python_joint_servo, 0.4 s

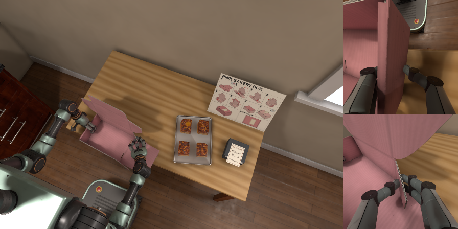R joints -14 3 96 53 -42 27, 491 -133 860, 67 52 -53, 61 -79 0, 0, tips 0 -8 144, 12 5 146, -12 6 146. L joints 12 0 81 20 -100 -92, 451 156 830, -13 -34 -93, 5 93 -35, 7, tips 0 13 144, 12 -11 144, -12 -11 144. Torso joints 823. Base. Camera 213 -458 2208, 35 14 -93, 38 -93 1
right.servo_j([-0.238, 0.053, 1.680, 0.918, -0.738, 0.476])
right.gripper.move(0.000)
right.move_thumb(0.000, -0.008, 0.144)
right.move_index(0.012, 0.005, 0.146)
right.move_middle(-0.012, 0.006, 0.146)
left.servo_j([0.204, -0.004, 1.410, 0.352, -1.741, -1.601])
left.gripper.move(0.007)
left.move_thumb(0.000, 0.013, 0.144)
left.move_index(0.012, -0.011, 0.144)
left.move_middle(-0.012, -0.011, 0.144)
torso.move(0.823)
base.move(0.000, 0.000, 0.000)

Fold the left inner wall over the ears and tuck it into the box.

right.servo_j([-0.237, 0.053, 1.673, 0.919, -0.737, 0.473])
right.move_thumb(0.000, 0.010, 0.134)
right.move_index(0.012, -0.012, 0.137)
right.move_middle(-0.012, -0.010, 0.138)
left.servo_j([0.215, 0.055, 1.360, 0.526, -1.715, -1.624])
left.gripper.move(0.000)
left.move_thumb(0.000, -0.012, 0.130)
left.move_index(0.012, 0.005, 0.138)
left.move_middle(-0.012, 0.003, 0.138)
